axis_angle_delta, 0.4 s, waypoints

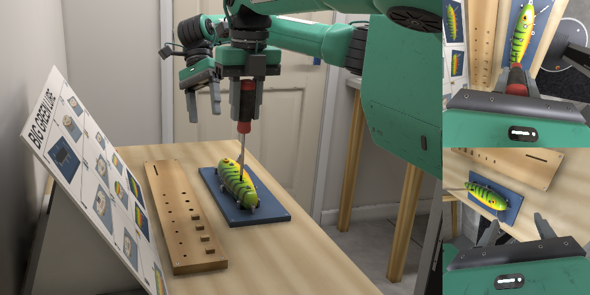R 514 -239 111, 0 50 -86, 50 -75 -44, 70. L 491 -15 174, 0 0 -100, -100 -7 0, 29. Base. Camera 747 725 387, -26 -90 -34, -96 27 3

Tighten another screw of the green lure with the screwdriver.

right position: 0.0 0.0 0.0
left position: 0.0 0.0 -0.3; rotation: 0.00 0.00 -1.00 55.6; gripper: 1.9
base: 0.0 0.0 0.0
